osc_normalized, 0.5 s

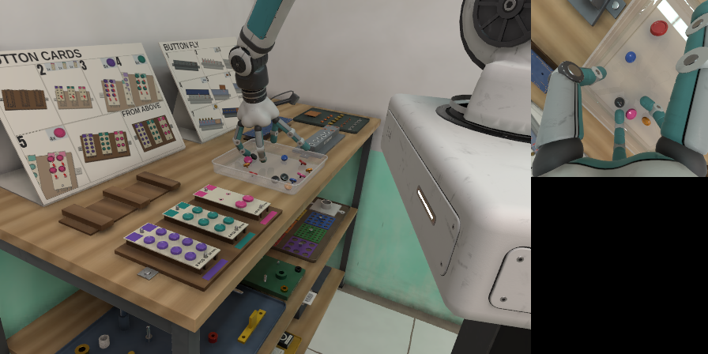R 374 -566 38, -17 -29 -94, 47 82 -34, 72, tips 0 -44 147, 113 -37 129, 26 36 146, -26 36 147, -112 -36 130. Base. Camera 264 410 393, 9 -91 -41, -99 -13 8

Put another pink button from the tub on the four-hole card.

[0.005, -0.003, 0.067, 0.000, 0.000, 0.000, 0.08, 0.000, 0.000, 0.000, 0.000, 0.000, 0.000, 0.000, 0.000, 0.000, 0.000, 0.000, 0.000, 0.000, 0.000, 0.000, 0.000, 0.000, 0.000]
